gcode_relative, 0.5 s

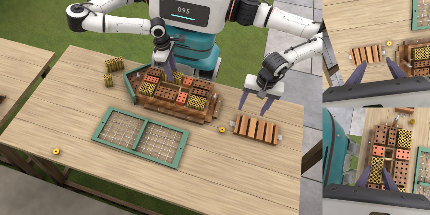R 247 -3 93, 0 28 -96, 100 -1 0, 43. L 360 360 143, 0 0 -100, 0 -100 0, 75. Base. Camera 1034 201 1029, -53 -17 -83, -32 95 1

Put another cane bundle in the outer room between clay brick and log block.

T1 G91 G1 X-0.1 Y0.0 Z-12.1 A0.0 B0.0 C0.0 S32.2
